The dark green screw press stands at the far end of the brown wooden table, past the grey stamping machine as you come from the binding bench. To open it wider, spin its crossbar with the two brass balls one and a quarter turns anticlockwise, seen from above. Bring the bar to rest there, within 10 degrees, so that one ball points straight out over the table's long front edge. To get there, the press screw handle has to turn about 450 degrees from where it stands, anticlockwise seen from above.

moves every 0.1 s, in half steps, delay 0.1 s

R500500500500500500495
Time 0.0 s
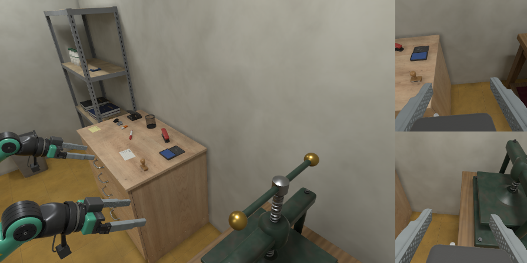C529 R451624360565554554564500423080e365605288 L387624436565554554564500423080e302605365

R495498519508496494500
R487496547518492485494
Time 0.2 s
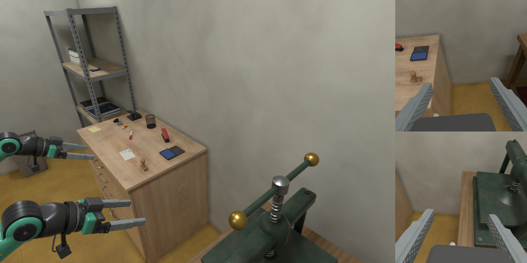C529 R451624360565553554564500423075e365605288 L387624436565554554564500423080e302605365

R475494573531488477500
R462492583535486473495
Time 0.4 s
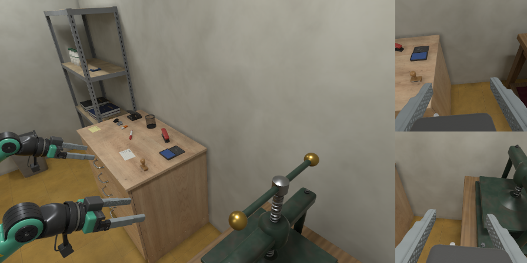C529 R450624365566546559566502425069e364605288 L387624436565554554564500423080e302605365

R451488582540484472500
R441486573541482474494
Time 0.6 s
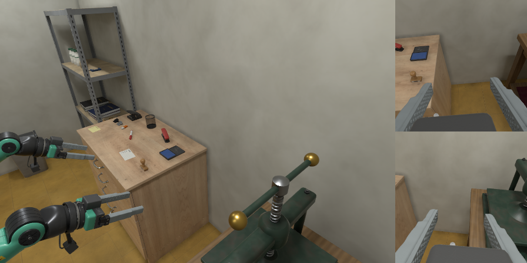C529 R447623372567534566569504428064e362606288 L387624436565554554564500423080e302605365

R431486557542482476500
R424484543545484476495
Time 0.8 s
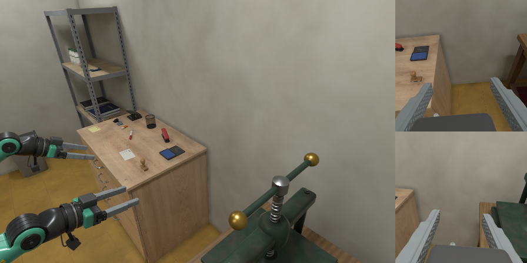C529 R441622377565522573573507432058e360606287 L387624436565554554564500423080e302605365

R424484521543490483500
R435486500538498487495
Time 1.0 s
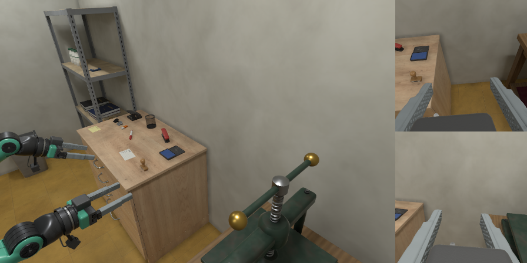C529 R435621380563509577576511436053e357607286 L387624436565554554564500423080e302605365

R449488485530504496500
R461490478523510499494
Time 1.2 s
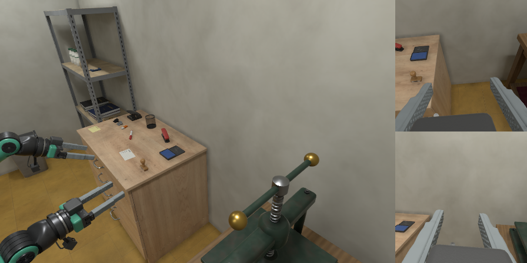C529 R431620379563501578577515438048e355608283 L387624436565554554564500423080e302605365

R467490476518512506500
R470490476513512510495
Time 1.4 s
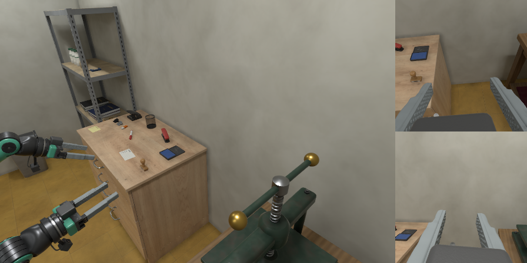C529 R428619377566497575575519436042e353608282 L387624436565554554564500423080e302605365

R465488477513512513500
R462484477511514514495
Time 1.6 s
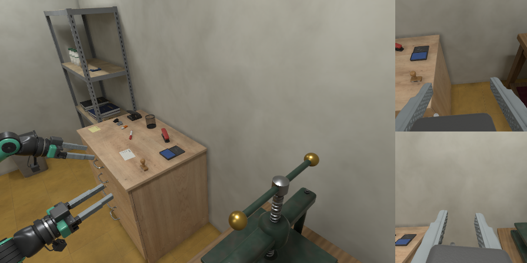C529 R426618375568496573572524435037e351608279 L387624436565554554564500423080e302605365

R459482472511518517500
R456484466508522522494
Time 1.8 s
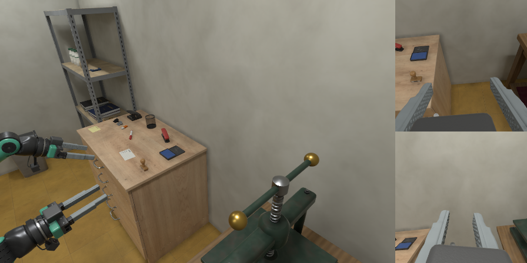C529 R423616373571497570568529432032e349609277 L387624436565554554564500423080e302605365

R456488459503528529500
R455492452497530534495
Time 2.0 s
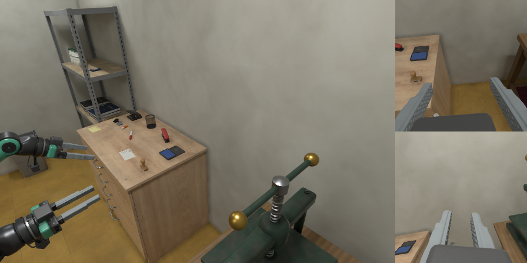C529 R419615370576500565561534429026e347609274 L387624436565554554564500423080e302605365

R455492452491528539500
R456490453486524543495
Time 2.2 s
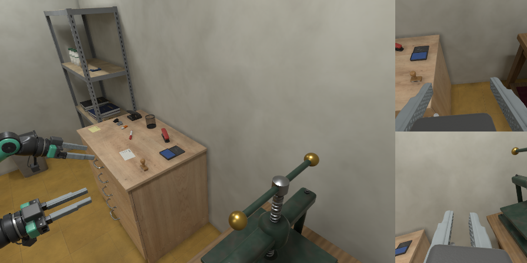C529 R416614366581509558551539423021e346609272 L387624436565554554564500423080e302605365

R460484461484518547500
R462478467484512547494
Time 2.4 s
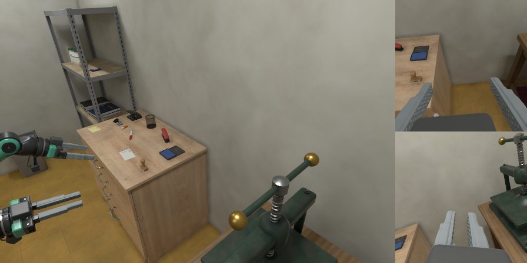C529 R412613362582521553542541419016e346609272 L387624436565554554564500423080e302605365

R465474470484508550500
R467472470485504548497
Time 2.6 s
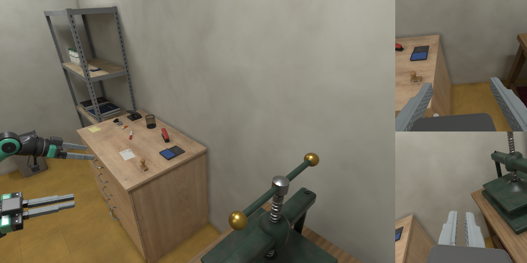C529 R410611360580534549534542416010e346609273 L387624436565554554564500423080e302605365

R470474470485502551500
R472478466484500550495
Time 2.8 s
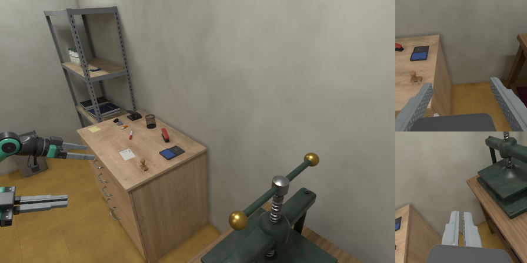C529 R407609357575546547528543414005e347609277 L387624436565554554564500423080e302605365

R473480468484498547500
R473484468486498540500
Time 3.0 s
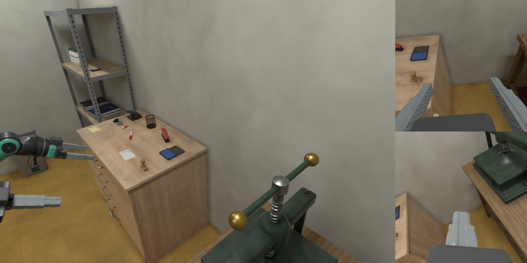C529 R404608355568558546522543412000e349608281 L387624436565554554564500423080e302605365

R480488473489498530500
hold
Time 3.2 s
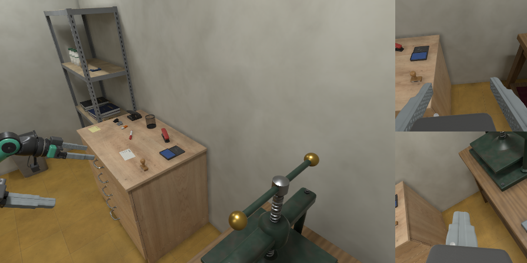C529 R402607352561566544519542411000e350608285 L387624436565554554564500423080e302605365

hold
R500498497
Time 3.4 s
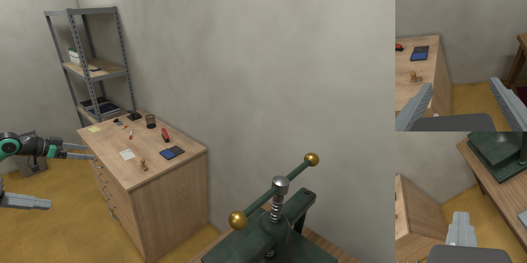C529 R402606351559568543518541411000e351607287 L387624436565554554564500423080e302605365

hold
hold
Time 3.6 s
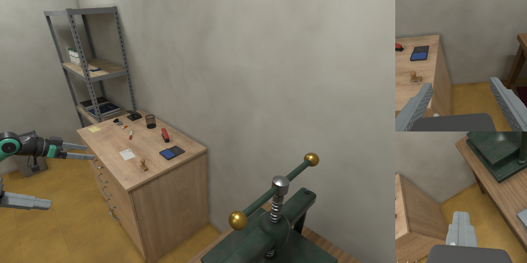C529 R402606351559568543518541410000e351607287 L387624436565554554564500423080e302605365

R500500500501500502500
B503502497
B509505492
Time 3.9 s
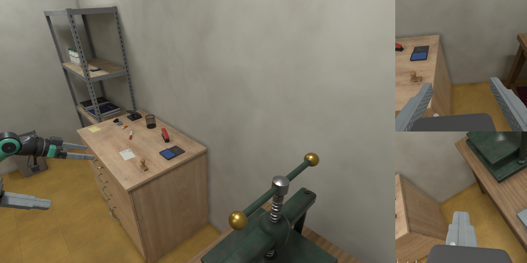C529 R402606351559569543518541411000e351607287 L388624436565554554564500423080e302605366

B516508486
B523511481
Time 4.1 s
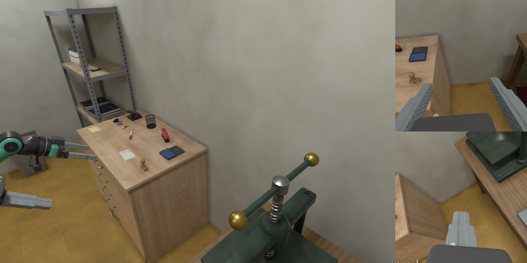C529 R404606353559569542516541410000e352607289 L391624438566554553562500422080e304605369

B529514475
B535517470
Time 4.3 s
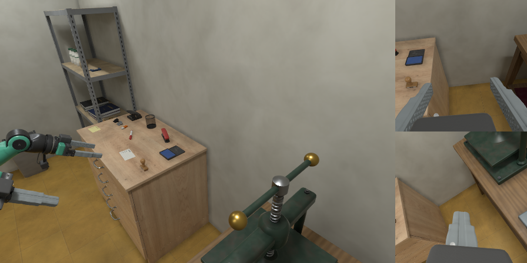C529 R407606355560569540513541410000e354607294 L398624441568554551560500420080e309605375

B540520465
B545522461
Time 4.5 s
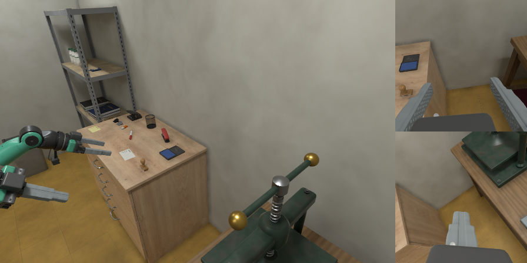C529 R413606359562569538509542409000e357607300 L407624445570554547556500417080e315605383

B550524456
B555526452
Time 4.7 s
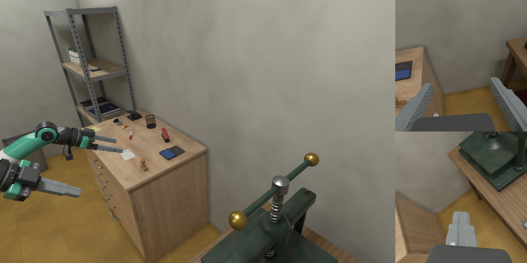C529 R420606363564569534503542409000e360607307 L419624449573554543551500414080e324605392

B560528449
B563530446
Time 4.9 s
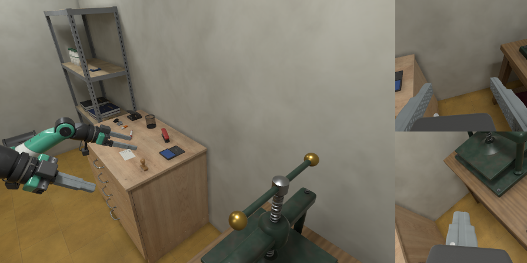C529 R429606367567569529497542409000e365607316 L434624453575554538545500411080e335605403

B566531444
B568531441
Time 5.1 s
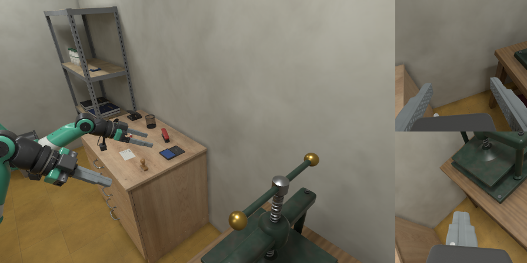C529 R439606371569569524490542410000e371607325 L451624457578554532538500407080e348605415

B570532440
B571532439
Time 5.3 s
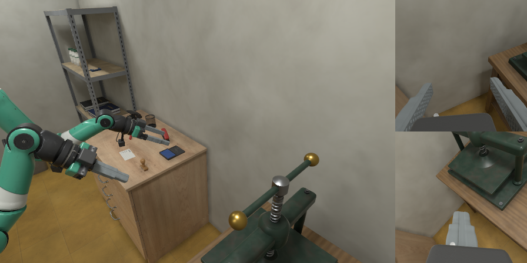C529 R450606374571569518482542411000e379607334 L470624458581554525530500405080e363605426

B572533439
R502500499 B572533438
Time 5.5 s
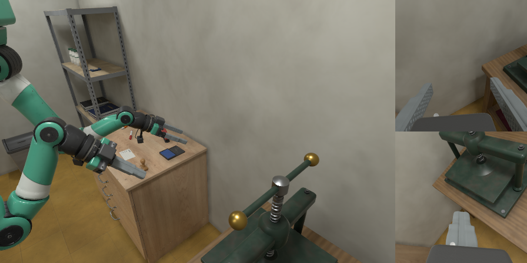C529 R462606377572569512475542413000e388607343 L488624459582554518521500402080e380605435

B571533439
B569532440
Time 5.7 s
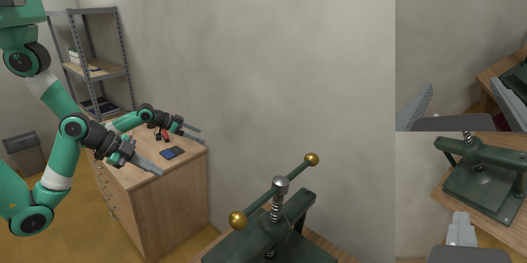C529 R474606378573569506467542415000e397607351 L507624458584554511513500401080e397605444

B567531442
B565530444
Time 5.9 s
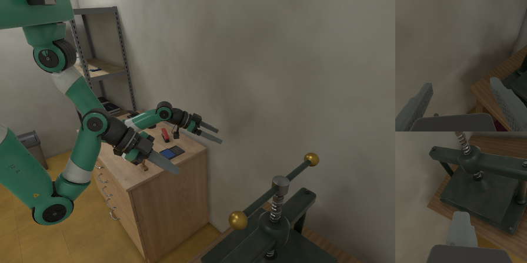C529 R485606379573569500460542418000e406607358 L525624455584554504505500400080e414605450

B562528447
B558527450
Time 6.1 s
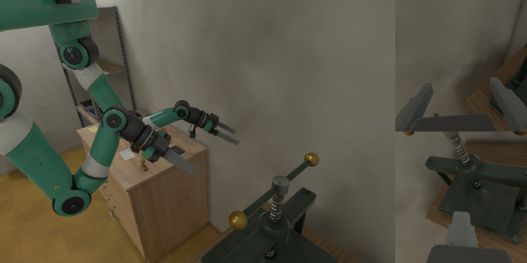C529 R496606378573569494454542421000e415607363 L541624452584554498497500400080e430605455

B554525454
B549524458
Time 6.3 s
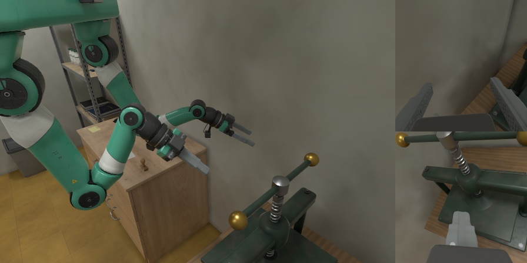C529 R505606377572569489449542425000e424607367 L555624447584554492490500400080e445605458

B544521462
B538519466
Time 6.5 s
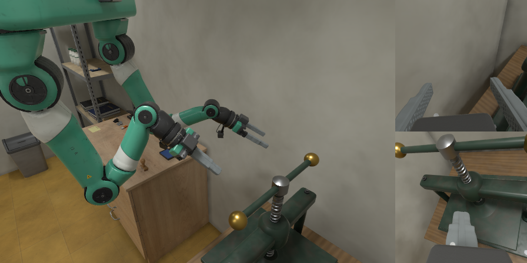C529 R513606376571569485445542428000e431607371 L567624443583554487485500401080e457605460

B532516471
B526513477
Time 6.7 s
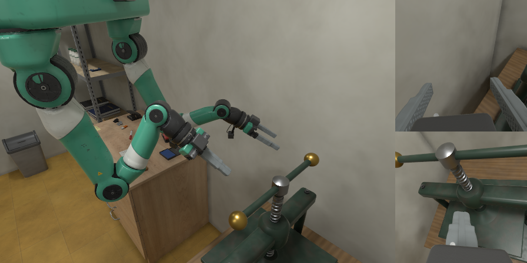C529 R518606374571569482442542430000e436607373 L575624439583554484481500402080e466605461

B520510483
B514507488
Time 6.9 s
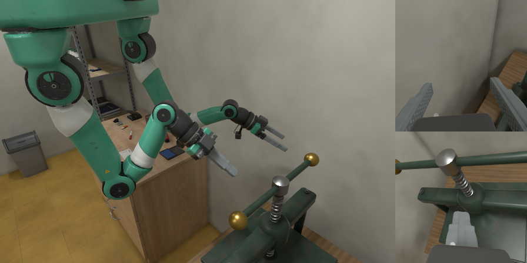C529 R522606373570569480440542432000e440607374 L581624437582554481478500402080e472605461

B507504494
hold
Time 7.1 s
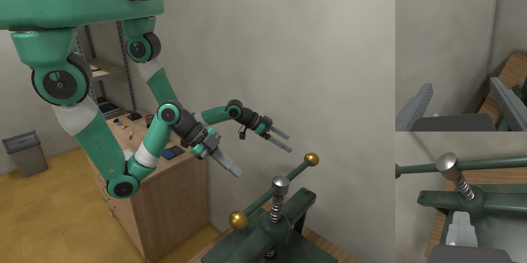C529 R523606373570569479439542432000e441607374 L583624435582554480477500403080e474605461

hold
hold
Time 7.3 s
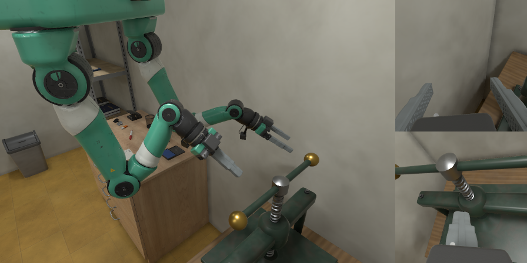C529 R523606373570569479439541432000e441607375 L582624436582554481477500403080e474605461

hold
R501514470499510506500
R505528437497520513500
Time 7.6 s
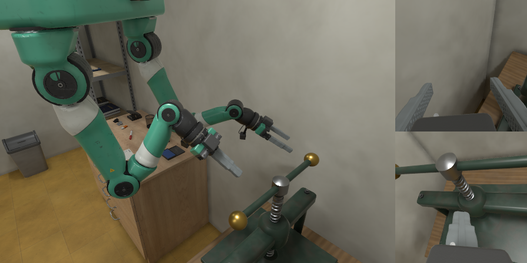C529 R523606373570569479439541432000e441607374 L582624436582554481477500403080e474605461

R511538400498532517500
R517536382498538520500
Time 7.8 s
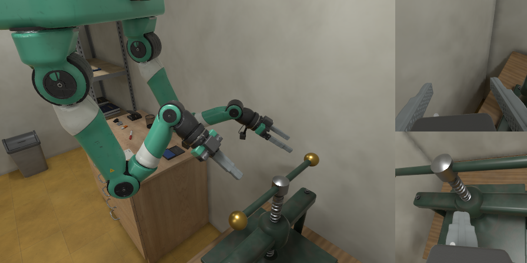C529 R523609368566571475434539436000e443607374 L582624436582554481477500403080e474605461

R523526380500538516500
R529516388499534511500
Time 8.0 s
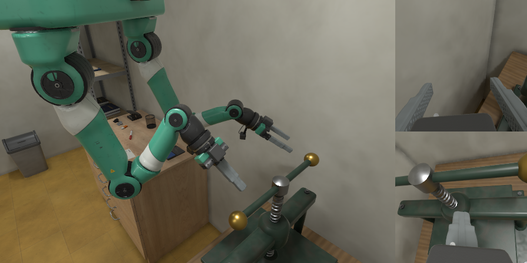C529 R525612359559574469426535443000e447606372 L582624436582554480477500403080e474605461

R540508394500528510500
R555502403500526513500
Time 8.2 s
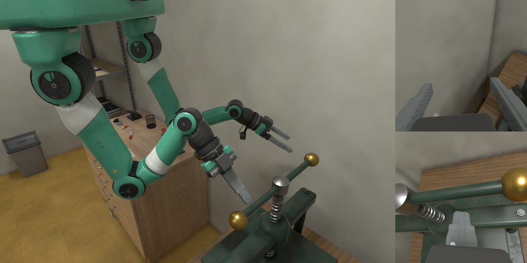C529 R527613350554576464420533450000e451605371 L582624436582554480477500403080e474605461

R578498409500522516500
R602494410500518518500
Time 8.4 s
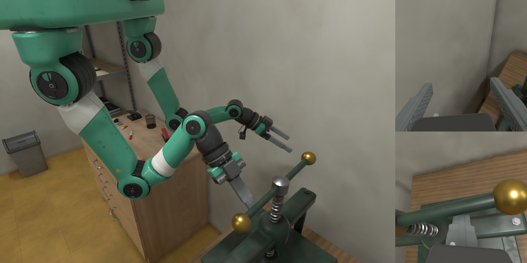C529 R531614344548578461416530455000e458602369 L582624436582554481477500403080e474605461

R623494429501512517500
R638492453501504514500
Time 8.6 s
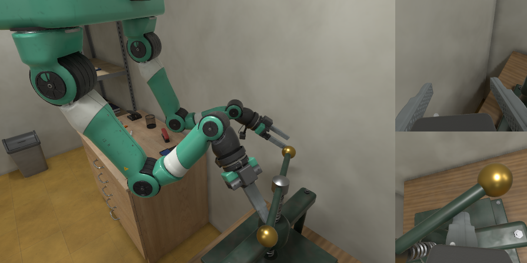C529 R539614337542581460412525459000e468597366 L582624436582554481477500403080e474605461

R646490485499498508500
R647490518499490506500
